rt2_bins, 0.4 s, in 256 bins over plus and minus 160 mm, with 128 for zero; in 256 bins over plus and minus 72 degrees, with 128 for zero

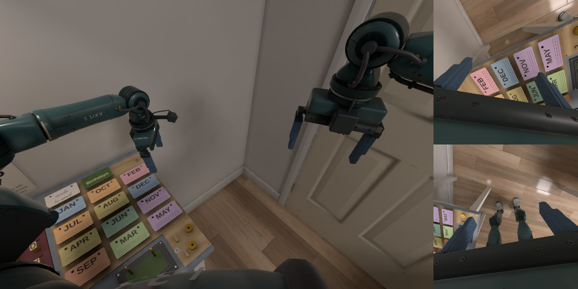R 464 -74 336, 0 0 -100, 0 -100 0, 110. L 473 377 146, 1 -8 -100, -92 -39 2, 110. Base. Head 20 43. Camera 107 29 628, 69 25 -68, 34 -94 0

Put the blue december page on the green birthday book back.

0 128 128 128 128 128 128 0 109 159 91 133 130 172 0 128 128 128 128 128
